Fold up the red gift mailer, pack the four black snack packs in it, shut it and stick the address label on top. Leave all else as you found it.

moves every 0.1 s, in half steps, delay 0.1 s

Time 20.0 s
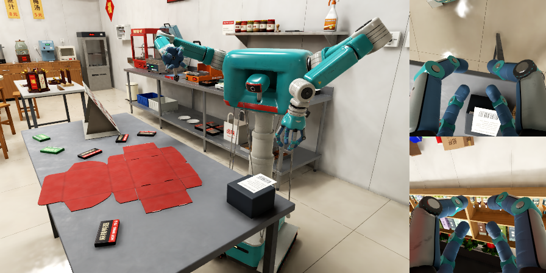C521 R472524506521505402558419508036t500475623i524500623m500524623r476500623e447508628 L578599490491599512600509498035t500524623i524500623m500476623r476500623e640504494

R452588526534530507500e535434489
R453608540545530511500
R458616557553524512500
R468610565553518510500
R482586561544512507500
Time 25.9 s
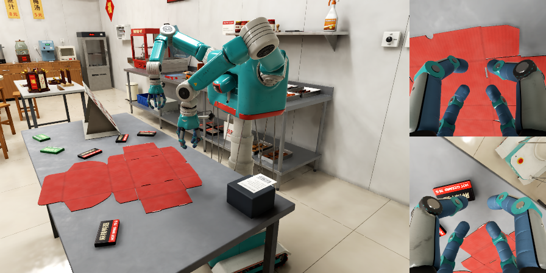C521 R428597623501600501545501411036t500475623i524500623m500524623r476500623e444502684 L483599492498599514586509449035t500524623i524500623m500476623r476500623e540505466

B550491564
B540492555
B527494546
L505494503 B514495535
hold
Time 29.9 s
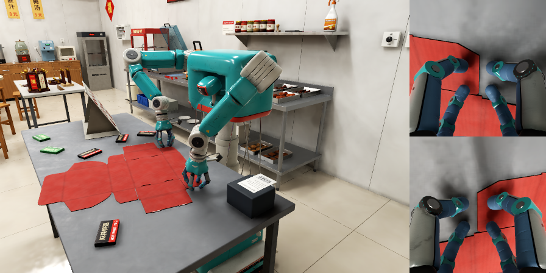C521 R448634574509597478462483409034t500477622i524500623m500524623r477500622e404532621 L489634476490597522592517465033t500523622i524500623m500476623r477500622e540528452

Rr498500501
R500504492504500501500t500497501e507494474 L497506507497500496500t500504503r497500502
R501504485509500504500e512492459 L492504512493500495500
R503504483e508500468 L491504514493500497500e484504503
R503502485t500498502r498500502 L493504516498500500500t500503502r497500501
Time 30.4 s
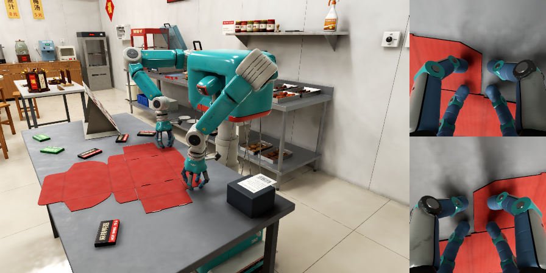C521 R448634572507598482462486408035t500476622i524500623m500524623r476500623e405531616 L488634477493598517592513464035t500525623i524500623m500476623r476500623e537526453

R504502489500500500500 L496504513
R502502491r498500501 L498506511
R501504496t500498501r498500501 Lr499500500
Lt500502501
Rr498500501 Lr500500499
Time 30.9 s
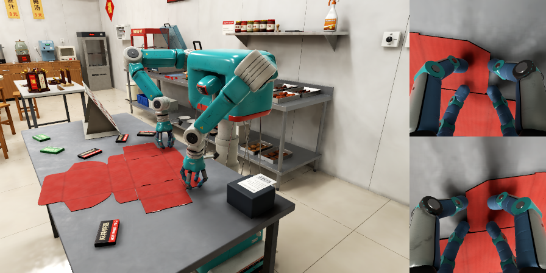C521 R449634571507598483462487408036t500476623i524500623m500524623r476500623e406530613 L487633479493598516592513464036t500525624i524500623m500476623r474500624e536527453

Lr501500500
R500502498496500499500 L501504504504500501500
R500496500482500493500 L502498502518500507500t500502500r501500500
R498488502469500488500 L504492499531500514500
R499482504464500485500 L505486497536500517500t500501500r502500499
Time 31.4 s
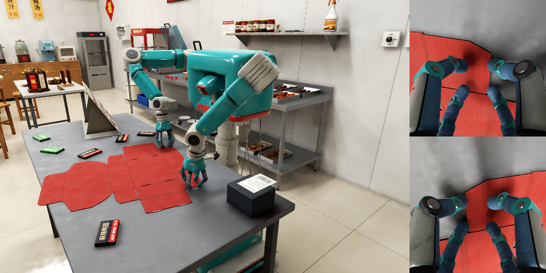C521 R449633570510596475462481410037t500474624i524500623m500524623r474500624e405531617 L487633479490596525592518465036t500525624i524500623m500476623r474500624e539528452

R499478504462500483500t500501499 L505480497536500515500
R501474504462500483500r502500499 L504474497536500515500t500499500r504500499
R500470502464500485500t500502499r504500498 L502472500536500517500t500498500
R503466495465500487500r505500498 L501468506534500516500r506500499
R506462491467498486500r507500498 L498464513533502514500r507500498
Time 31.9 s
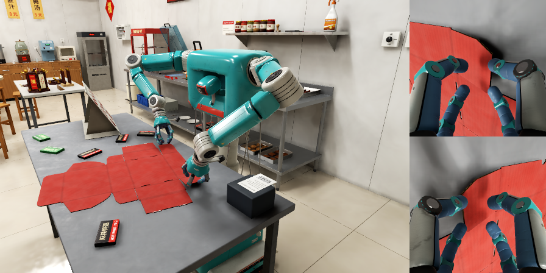C521 R448627571523580445457458420036t500475623i524500623m500524623r470500624e401540645 L487627479476580555587542476036t500526624i524500623m500476623r472500624e556539449

R509462484471498487500r508500498 L492462520529502513500t500499499
R512464477478498490500r509500498 L489464529524502509500r508500498
R516470470484498493500r509500498 L487470535516500507500t500498499r505500499
R520476465r508500498 L485478538509500504500t500498500r499500501
R517486464500500498500r505500499 L484486540500500500500r497500501
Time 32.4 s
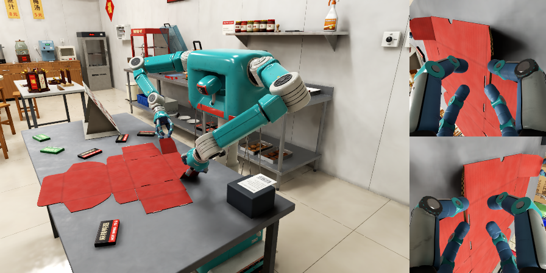C521 R450617566529565430453446430033t500478622i524500623m500524623r477500622e403545658 L486617483470565569583554485035t500524622i524500623m500476623r479500622e562542449

R515494464506500501500t500496502r502500500 L482496540493500497500r496500501
R512506467516500507500r500500501e489482425 L483506538487500495500t500502502r494500502
R512514469522500510500t500498503i496500500m500496500r501500502 L491512535480500490500t500497501i495500500m500504500r496500504
R510510478527500511500t500503501i495500500m500495500r494500503 L495514525475500487500t500496500i494500500m500505500r496500505
R506502489529500513500t500506500 L493502514471500487500t500494500m500505500r497500501
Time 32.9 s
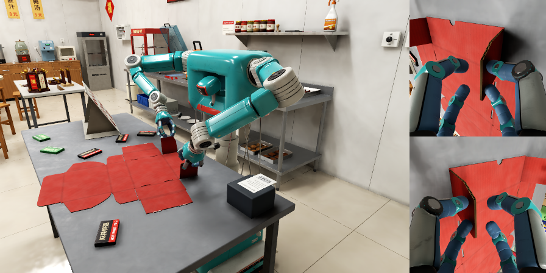C521 R454617558526574439456453424033t500477624i523500623m500523623r481500622e401541642 L482617492474575561586547479032t500522623i523500624m500477623r478500623e557538449

R505504495529500513500t500506500i495500500m500495500 L496500511473500489500t500499500i494500500m500505500
R503506495527500513500t500501499i495500500m500495500 L498502509476500491500t500501500i494500500m500505500r497500500
R501504496525500513500i495500500m500495500 L499504506475500489500i494500500m500505500
R502504498525500511500i495500500m500495500 L499504504473502489500i494500500m500506500
R502504500527500511500i495500500m500495500 L499502504473500489500i494500500m500506500
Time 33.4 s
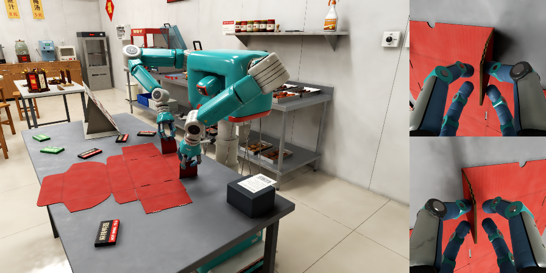C521 R454619557517590460460469414022t500481623i516500623m500516623r477500623e404528621 L481619493483590540590531469024t500521623i515500624m500484623r476500623e546528451

R502506500527500511500t500499500i495500500m500495500e531458433 L500502502475500489500i494500500m500506500
R500504500522500510500i495500500m500495500 L502502500478500490500i493500500m500506500
R500502502520500510500i494500500m500494500 L502502498480500492500i493500500m500506500
R499502506516500507500i494500499m500494499 L502502500484500493500i494500499m500506500
R499500504509500504500i494500499m500494499e516486478 L502500498489500496500t500498499i497500498m500504498r502500499
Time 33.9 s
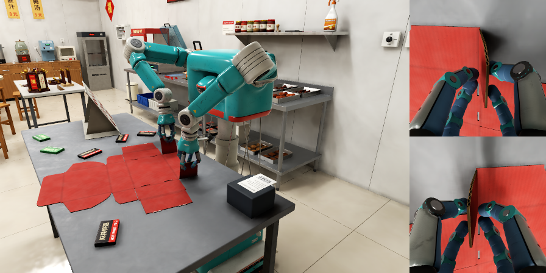C521 R454621557508598481462485409017t500479623i509500624m500509624r477500623e412518604 L481620492492598519592515464017t500522623i507500625m500491624r476500623e535521454

R501498504505500503500 Lt500492497i489500493m500511493r510500496
Rt500506498i491500495m500491495r509500497 Lt500487494i481500487m500518487r519500492
Rt500512495i483500489m500483489r517500493 L502498502t500484492i476500482m500523483r522500489
R500498500t500515493i478500484m500478484r522500489 Lt500491495i480500486m500519487r512500494
Rt500507497i485500490m500485490r510500495 Lt500496498i483500489m500516490r505500498
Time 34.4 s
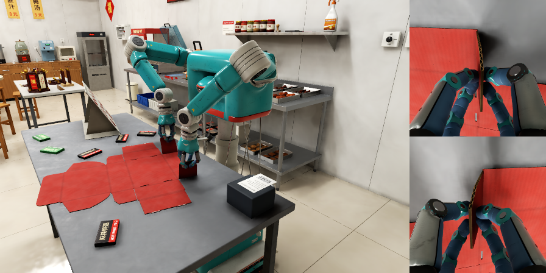C521 R454621558506598484463487408007t500486621i506500623m500506623r486500620e414516601 L482621492493598516592513464005t500512620i505500623m500494622r488500619e533520455

Rt500505498i484500490m500484490r507500497
Lt500496499r505500498
hold
R499498504500498500500 L505496505500496500500
R496498509500494500500 L511496516500492500500
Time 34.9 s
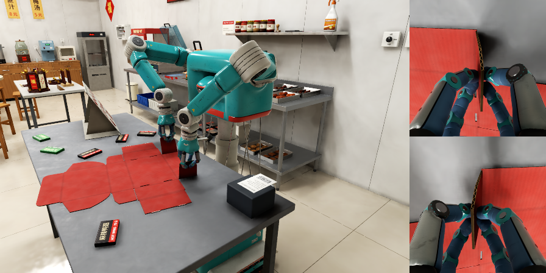C521 R454621558506598484463487408005t500487620i506500623m500506622r487500620e414516601 L482621492493598516592513464006t500513621i505500623m500494623r487500619e533520455

R492498512500488500500 L517496525500488500500
R489496515500484500500 L522498530500486500500
R487496515500484500500 L523498534500484500500e495496503
R488498513500484500500 L524496536500484500500e489496506
R488498513500484500500 L521496535500484500500
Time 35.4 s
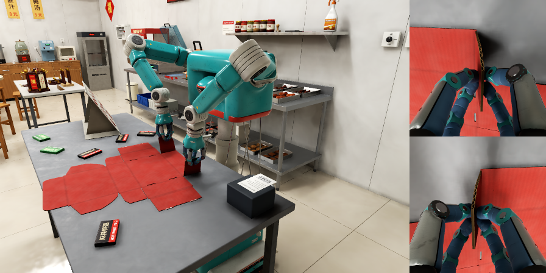C521 R451621561509598485474487404005t500487620i506500623m500506622r487500620e413515604 L487621499491598515596513476006t500513621i505500623m500494623r487500620e532520456

R490498510500486500500 L518498529500486500500
R493498505500492500500t500502499i492500496m500492496r504500499 L510498520500490500500t500498499i491500495m500508496r503500499
R500496500500496500500t500499500i499500500m500499500r501500500 L502496512t500501500i499500500m500501500r500500501
R504496497498498498500t500498500i501500500m500501500r499500500 L500496508504500501500t500502500i501500500m500499500r498500500
R505494497491500494500t500497500i502500500m500503500r497500500 L499494504509500506500t500503500i502500500m500498500r497500500
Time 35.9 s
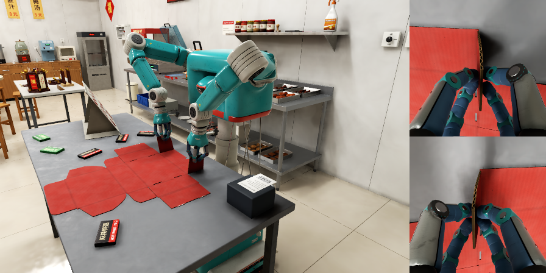C521 R449621563510598485483487402008t500486621i507500623m500507623r487500621e412513606 L490621505489598514598513485008t500514621i506500624m500492624r486500620e531520456

R505494497484500489500t500497500i503500499m500503499r496500500 L500492502515500511500t500503500i503500499m500497499r496500500
R504492499481500485500t500491501i512500499m500511499r490500501 L501492504519500515500t500509501i511500499m500489499r490500501
R504490499478500484500t500490502i515500500m500515500r486500502 L501492504522500516500t500512501i517500499m500485499r485500502
R504490497474500483500t500491502i514500500r485500502 L498490502524500518500t500513501i515500500m500487500r487500502
R504490497474500481500r487500502 L499490504526500519500t500511501r492500502
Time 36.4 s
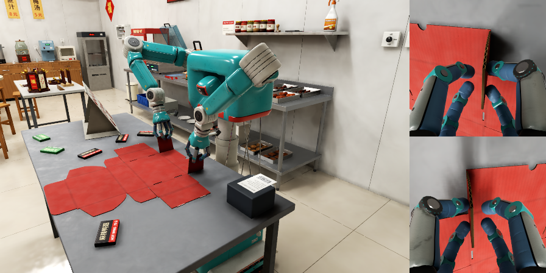C521 R450619561522593469481473406028t500476622i518500623m500518623r476500622e407517616 L489619506478593531596527488030t500525622i517500623m500482622r475500621e540522453

R504490497474500481500t500496501r496500501 L499490506526500519500t500505501r501500501
R504492497481500485500m500502500r504500500 L501492504519500515500i500500501m500499500r499500501
R504494499491500494500t500498500r508500500 Lt500494499i491500497m500508497r507500498
R502496498 L500498500502500502500t500493499i490500497m500509497r507500498
Rt500506498i494500498m500492497r506500498
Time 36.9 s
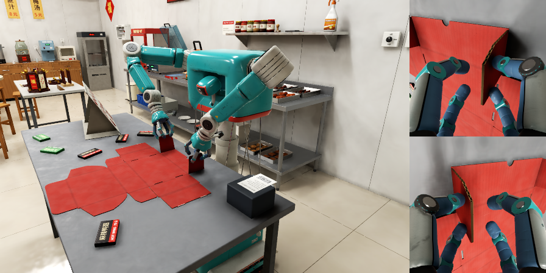C521 R451618560533583454477460411040t500471623i524500623m500524623r472500623e403525629 L488617507467583545592539494036t500529623i520500622m500480622r472500622e548524451

Rt500508498i492500497m500491497r506500497 Lt500497499
Rt500507498 Li499500499
Rt500503499i496500499r503500499
hold
L500496502500502502500
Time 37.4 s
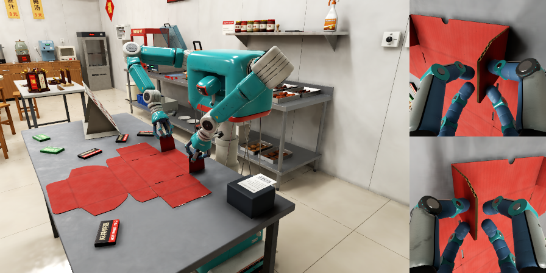C521 R451618560532583454477460411024t500478621i517500620m500516620r477500621e403525629 L488618507467583545592540494026t500525621i514500620m500485620r476500622e548524451

R507494496491500494500r501500500 L501494506509502506500
R511492492483502487500t500497502i508500503m500509503r498500502 L500492508516500511500
R509492494486502491500 L499494504512500510500
Rr498500502 L500496502
R502498500
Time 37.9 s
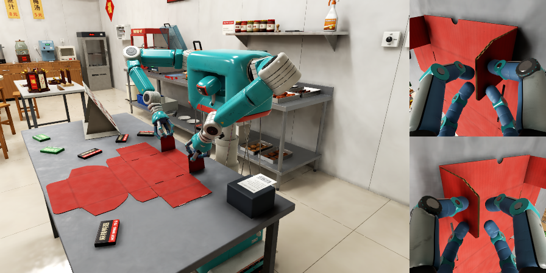C521 R452617559537577447473454415033t500476623i522500623m500522623r475500623e402530634 L488617508463577552589546497026t500525621i514500620m500485620r476500621e554529450

Rr501500501
hold
R512500487502500502500 L493500516498500498500e462484505
R523504471505500503500 L480504533495500497500e423472513
R527510462507500505500r502500499 L473510540493502493500t500498500i501500500m500499500r504500499e416484517
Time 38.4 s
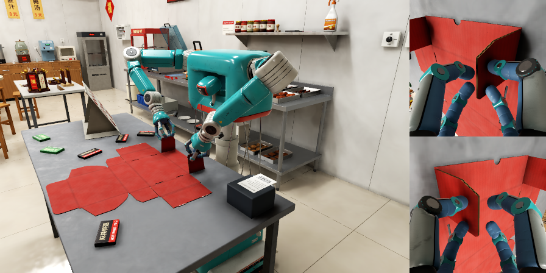C521 R454617557536577448474455415036t500475623i524500623m500524623r474500625e402531633 L486617510463578551589545496026t500525621i514500620m500485620r476500621e551527450

R526518464510500508500 L475518538490502492500t500497500i500500499m500501500r506500499e439518512
R524524469512500508500 L480524531488500492500t500496499i499500499m500502499r507500498e460538506
R520528476512500508500r501500499 L483528526489498494500t500502502i510500504m500491503r496500502e466546505
R515530481512500508500 L485528519489498494500t500502502i510500504r494500503e471540508
R511530485512500508500 L489528515488498492500t500503502r494500503
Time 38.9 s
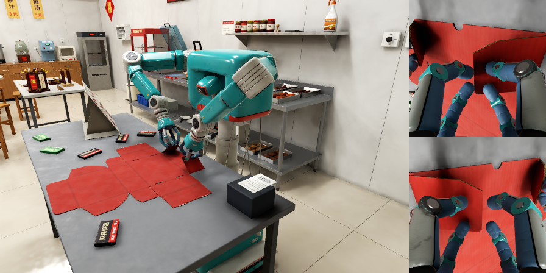C521 R459624548531584456477462410036t500475623i524500623m500524623r476500623e405535617 L480624519469584544592538492027t500523622i518500621m500483621r479500621e535532453

R508524490510500508500e518500456 L494524511490500492500t500502501r498500501
R505520495510500508500r499500500e517498462 L496520509490500492500t500502501
R504514497510500508500 L497514505491500494500
R504508499 L499508504493500495500
R498486502505500505500 L504486499493500495500
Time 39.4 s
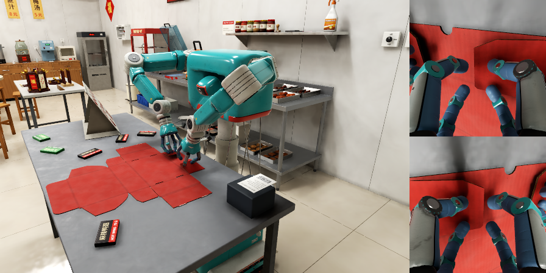C521 R461630546525590465479469407035t500476623i524500623m500524623r476500623e409536606 L479630521475590535595531489035t500525623i524500623m500476623r476500623e527537456

R496460509509500506500 L507460493491500494500
R491438516509500506500 L511440485491500494500
R486428523507500507500 L516428478493500495500
R468428525505500505500 L513428463495500497500t500499500
R449434522505500503500 L503434444495500497500
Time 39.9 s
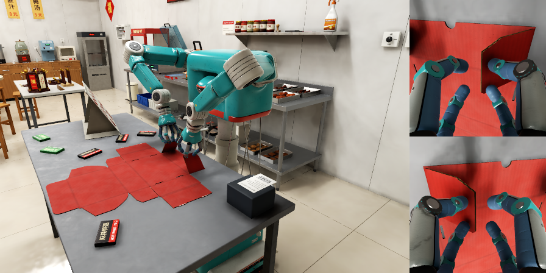C521 R458617550520594471480475405036t500475623i524500623m500524623r476500623e410523606 L481617516480594529596525486036t500526624i524500623m500476623r476500623e528526456

R427450511504498501500 L485450425495500497500
R407466496504498501500 L466466411495500497500
R396476490505500503500 L457476405495500497500
R394480489505500505500 L456478403495500497500
R395488486505500505500e488520523 L455486405495500497500
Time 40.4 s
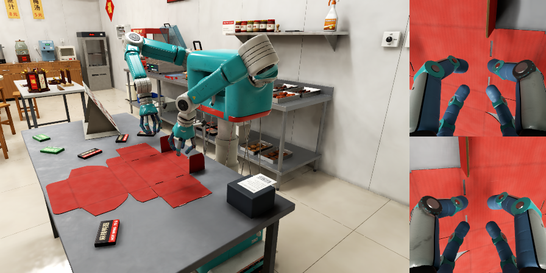C521 R434607551517595475481478404036t500475623i524500623m500524623r476500623e407512619 L474606494483595525597521486035t500525624i524500623m500476623r476500623e538516454

R399498483505500503500e490526512 L453498407493500497500
R400512479e491540498 L449514410493500497500
R399526475503498504500 L446526413495500497500
R404534476 L447536417
R410540477503500504500 L449540418496500499500
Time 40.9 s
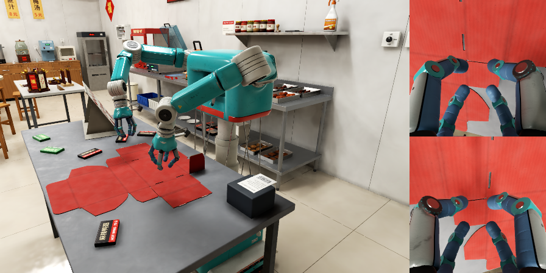C521 R405610545515597479482482403036t500475623i524500623m500524623r476500623e405522621 L460610469485597522597518485035t500525624i524500623m500476623r476500623e534523454

R425554482e504536481 L460554433e451556518
R447570488e509570465 L472570453
R467572490e511576473 L484572473
R487566496 L494564489498500500500
R498550498 L498550498
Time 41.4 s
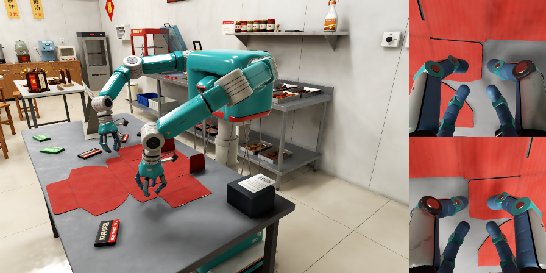C521 R390627541515597480482483403036t500475623i524500623m500524623r476500623e406541613 L451627455486597521597517485035t500525624i524500623m500476623r476500623e522540459

R500536500 L500536500
R500518500 L500520500
R502506500
Rr499500501 Lt500501500
Lt500502500
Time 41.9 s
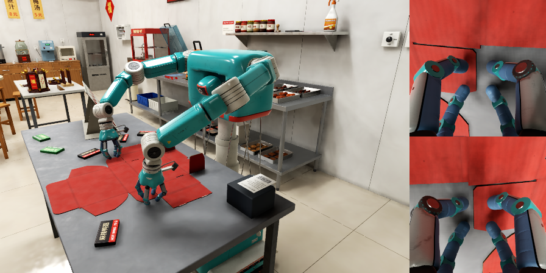C521 R390634541514597480482482403035t500476622i524500623m500524623r476500622e408548610 L451633455486597520597517485033t500523623i524500623m500476623r476500623e519547461

L500506502
R504504497502500502500t500498501 L495504507498500498500t500502501
R505502495507500505500t500498502r498500501 L489502515493500495500
R507500493507500505500 L487500519493500495500t500502502r499500501
R509500492 L491500516r499500501
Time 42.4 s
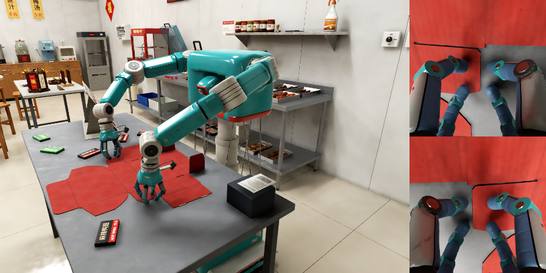C521 R390634541511598483482485403035t500476623i524500623m500524623r476500623e409547609 L449634457488598516598514484034t500524623i524500623m500476623r476500623e518546462

R509500492 L494500511
R509500494 L496500509t500502501
R505502497
Rr501500500
R504502499 L501502504r500500499
Rt500499500 Lr501500499
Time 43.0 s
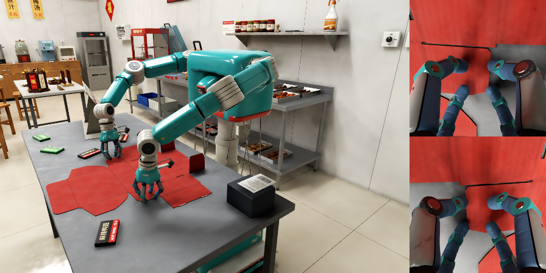C521 R391634539511598484482486403035t500475624i524500623m500524623r475500623e410547607 L448633458489598515598514484035t500525623i524500623m500476623r475500624e516546463

hold
R504496499491500494500 L503496504509500506500
R502488502476500484500 L504488501524500516500
R501482504469500478500r501500499 L504482499531500522500t500501500
R499476504467500476500t500501500 L504478497531500524500
R501474504467500478500r504500499e487522549 L504476499531500524500t500499499r504500499
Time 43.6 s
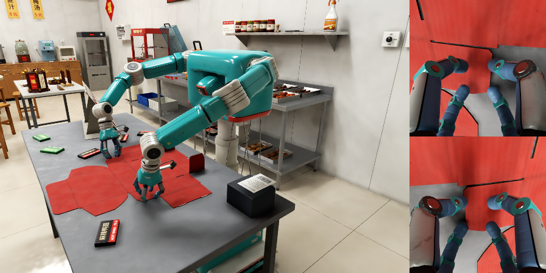C521 R391632540520594471480475405036t500475624i524500623m500524623r473500624e407549614 L448632458480593529596525487036t500526624i524500623m500476623r473500624e522549460

R500472502467500478500r505500499e493522544 L504474501533500522500r505500499
R504466497469500478500t500501499r506500498 L501468504533500522500r506500499
R509462492469498480500 L496464511529500521500
R514460487474498481500r506500498 L491464518526502517500t500499500r507500499
R517464482478498484500r506500499 L487464525524502516500t500498500r507500498
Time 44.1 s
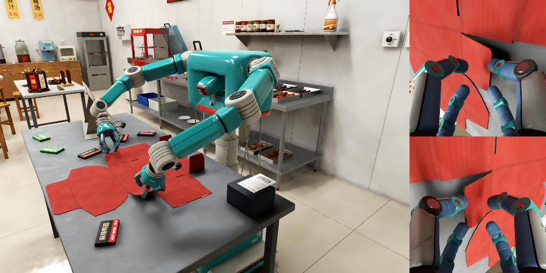C521 R391624539537575445473453416036t500475623i524500623m500524623r474500623e405555626 L448624458461575553588547498036t500525623i524500623m500476623r473500624e530556457

R520470478485498489500 L484470530516502511500
R523474473493500493500 L480474535509502506500r504500499
R525482471498500498500r501500500 L477482537502500502500r498500500
R525492471505500503500r499500501 L476492535495500497500t500502501r497500501
R523502473512500508500t500498501r498500501 L478502531488500492500t500504502r496500501
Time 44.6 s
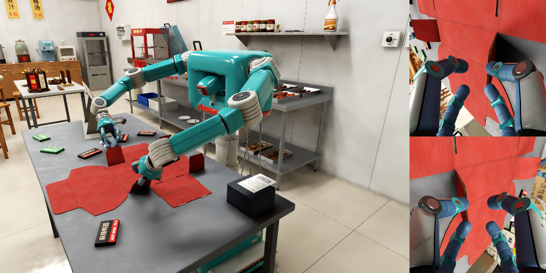C521 R395615533543565437469446422034t500477622i524500623m500524623r479500622e405557627 L444615464456565562584554504031t500521622i524500623m500476623r479500622e531556457

R523508473518500511500t500499501r496500502e502470461 L481510528483500487500r494500503
R525508473518498511500r492500504 L482510532483500487500r490500504
R522498469512500510500r495500502 L478498535488500490500r494500503
R518496480507500505500r496500501 L485496525493500495500
R509496492 L494496511r500500501
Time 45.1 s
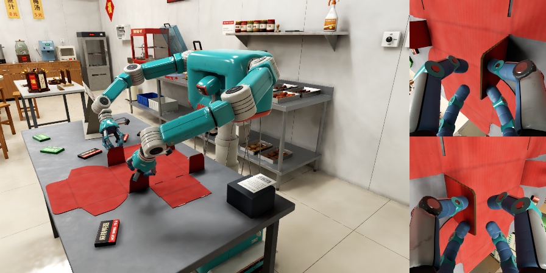C521 R401616526538575446473453416035t500476623i524500623m500524623r476500624e406550618 L438616472462575553589546498035t500525623i524500623m500476623r474500623e525551458

Lr502500499
hold
Lt500500499r502500499
R510500488503500504500 L493500514498500498500r502500499
R523504471505500505500r501500500 L480502533495500495500
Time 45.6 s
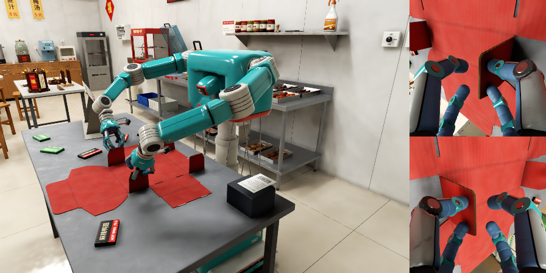C521 R401616524537577447473454415035t500476623i524500623m500524623r474500624e406550616 L437616473462577552589546497035t500525623i524500623m500476623r474500624e525551459

R529510464507500507500 L473510540493500493500
R527518464510500508500r502500499 L473518538489500494500r502500499
R524524469512500508500 L478524533488500492500t500500501
R522528475512500508500r502500499 L483526526488500492500r501500500
R515528483512500508500 L487528519488500492500
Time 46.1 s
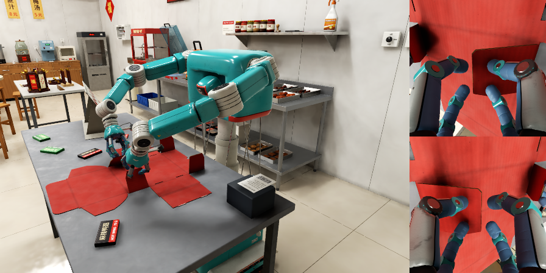C521 R408622515532583454476460411035t500476623i524500623m500524623r475500623e411550605 L430621483468583545592539493035t500525623i524500623m500476623r476500622e516550464

R512528487512500508500 L491528516488500492500r499500500
R508526490510500508500 L494524511489500494500r499500500
R507522493510500508500 L496520509491500494500
R505514495509500506500 L497514505491500494500t500501500e479496516
R504506497507500505500t500499500e513496485 L499506504493500495500
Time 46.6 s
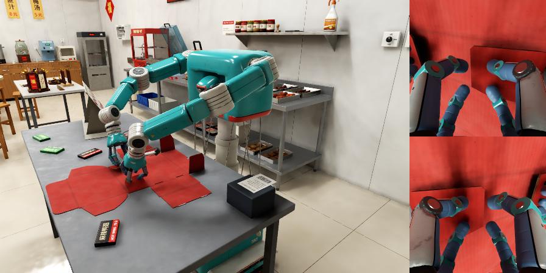C521 R410629512526589463479468408035t500476623i524500623m500524623r476500623e418553596 L428629486474589537594532489034t500524623i524500623m500476623r476500623e509552469

R499484504505500505500r499500500 L504484497493500495500
R494456509507500507500 L509458492491500494500
R489436518509500506500 L513436485491500494500t500501500
R485426527509500506500e478432521 L518424478493500495500
R478426543507500505500e471428536 L533426463495500497500
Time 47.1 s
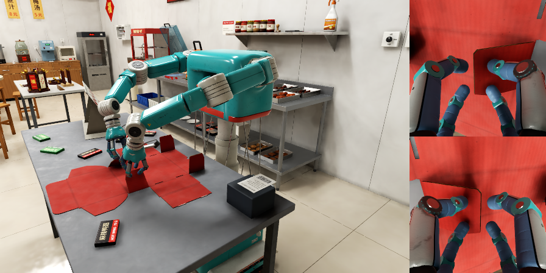C521 R408620515521593470480474405036t500475623i524500623m500524623r475500623e417545595 L430620483479593529596526487035t500525623i524500623m500476623r476500623e508544469

R474432562505500503500e464432554 L549432451495500497500
R469450582505500503500 L566448444495500495500t500499500
R468466596505500503500 L578464440495500495500
R476486605505500503500e470462584 L591486443495500495500e574470463
R484500605505500503500e478468582 L596502450495500497500e575476467
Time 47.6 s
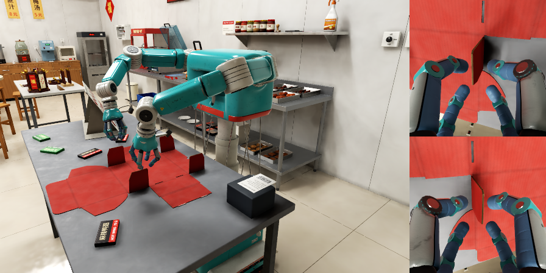C521 R400607535517595475481478404036t500475623i524500623m500524623r475500623e407528611 L447607468482595525597522486035t500524623i524500623m500476623r476500623e522531459

R493514607507500503500e483478579 L600516460495500497500e578484472
R499524608e487486578 L603524463e581490476
R503528606504500501500 L601528466497500496500
R503532606505500503500 L600532468497500496500
R506546593 L589546476497500496500
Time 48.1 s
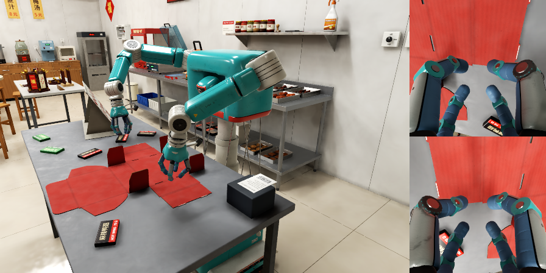C521 R399613565514597479481482404036t500475623i524500623m500524623r475500623e403522634 L474613457485597521597518485034t500524623i524500623m500476623r476500623e544526451

R509562574 L575562485
R507568547e496528511 L549568492
R507564525e496530491 L526564497
R504552509e496534491 L510552500
R502538502e498528488 L504538501
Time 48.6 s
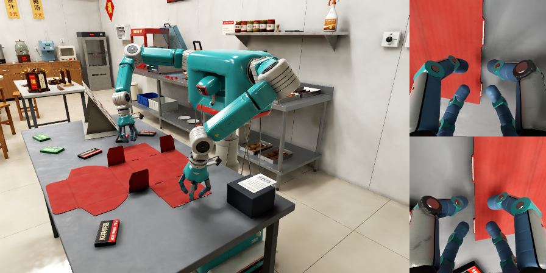C521 R400630579514597480482482403036t500475623i524500623m500524623r475500623e401527642 L488630454486597520597517486034t500524623i524500623m500476623r476500623e553533449

R502520500e498518492 L500520502
R502506500e500508498
Rt500499501r500500501 Lt500502501r500500501
L500502502500502500500
Lt500503501
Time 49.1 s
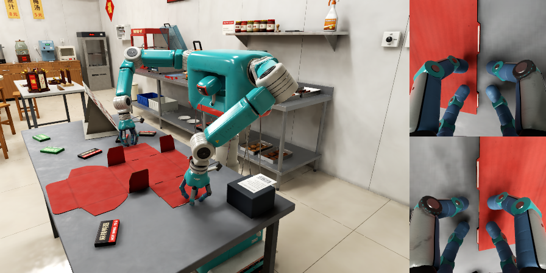C521 R400634579513597480482482403034t500477622i524500623m500524623r476500623e401531641 L489633454486597520597517485033t500523622i524500623m500476623r476500623e552536449

Rt500498501 L500502502500500500500r499500501
R505502495504500501500 L495502507498500498500
R510502488507500505500 L490502512493500495500t500504502
R513502485507500505500t500498501r499500501 L489502516493500495500r498500501
R512502489 L493502514
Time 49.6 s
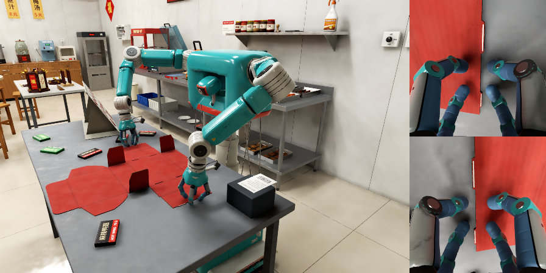C521 R401634578511598483482485403035t500476623i524500623m500524623r476500623e401530638 L487634455488598516598514484035t500524623i524500623m500476623r476500623e550535450

R509502492 L494502511
R507502493t500498501 L496502511
R505502495
Rr498500501 Lr500500499
R504502499
